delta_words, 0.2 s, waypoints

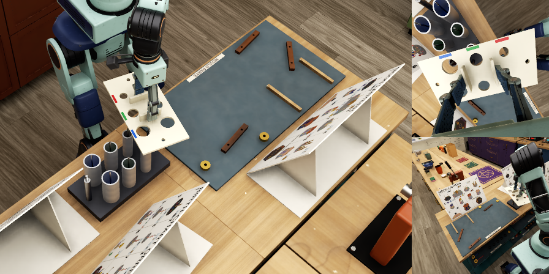R -37 1341 1064, 0 100 0, -46 0 89, 67. Base. Camera 1539, 7 81 58, 100 -9 0

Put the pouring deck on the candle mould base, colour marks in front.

R left 10 up 1 near 11 tipnear 1 cw 9 close 9 B500500500
